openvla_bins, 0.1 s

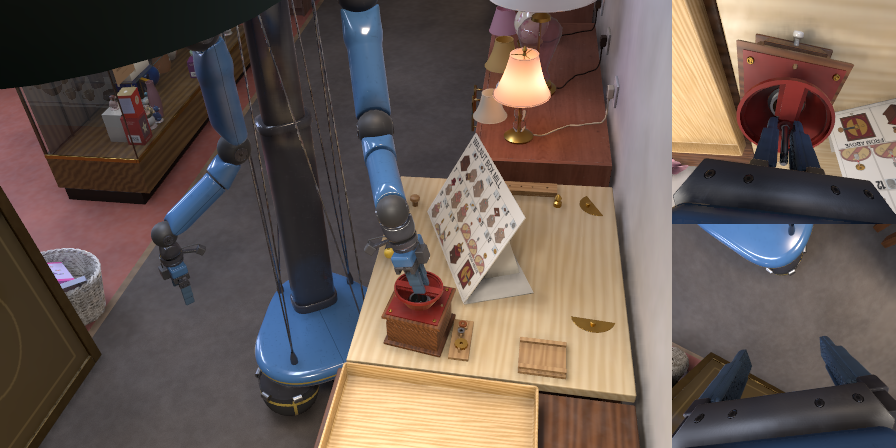R -471 205 2077, 10 78 61, 53 48 -70, 94. L 207 149 1648, 35 80 49, 39 -60 70, 19. Base. Camera 2111, -10 -78 -61

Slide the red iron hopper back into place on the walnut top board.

128 128 128 128 128 128 255 127 126 127 128 128 128 0 128 128 128
